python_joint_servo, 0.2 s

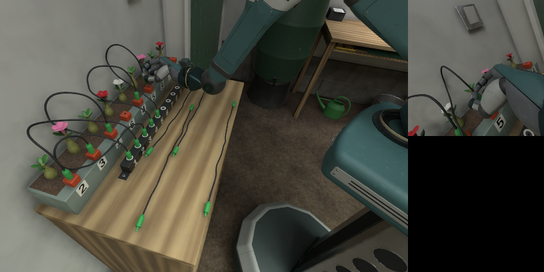R joints -26 52 103 -57 75, 680 343 987, 44 86 -26, 90 -42 13, 0, tips 18 38 107, 19 52 108, 7 44 65. Torso joints 657. Base. Camera 112 580 1335, 50 -47 -72, -64 -77 6
arm.servo_j([-0.453, 0.911, 1.793, -1.000, 1.308])
arm.gripper.move(0.000)
arm.move_thumb(0.018, 0.038, 0.107)
arm.move_index(0.019, 0.052, 0.108)
arm.move_middle(0.007, 0.044, 0.065)
torso.move(0.657)
base.move(0.000, 0.000, 0.000)

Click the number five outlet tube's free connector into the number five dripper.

arm.move_thumb(0.018, 0.044, 0.104)
arm.move_index(0.021, 0.045, 0.104)
arm.move_middle(0.007, 0.045, 0.063)
